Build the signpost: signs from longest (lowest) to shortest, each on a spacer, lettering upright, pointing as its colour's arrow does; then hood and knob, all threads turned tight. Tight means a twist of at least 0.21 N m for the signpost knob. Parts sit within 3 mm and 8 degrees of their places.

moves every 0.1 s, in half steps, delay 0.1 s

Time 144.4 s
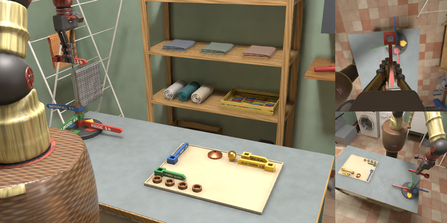C523 R392609658501600499549500587009e396504558

R454502527502492501500
R471500513
R486498508
R495496501
hold
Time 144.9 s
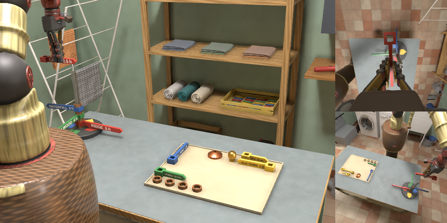C523 R380611665501600500542500591009e390510564

R502496497
hold
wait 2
R503496495
R506496494
hold
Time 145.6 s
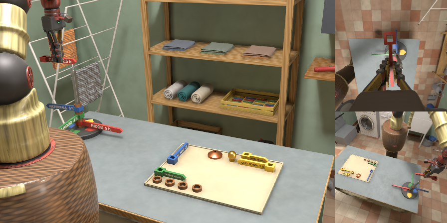C523 R380611665501600500542500591009e390510564

hold
hold
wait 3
R518496497
R536498493
R565498491
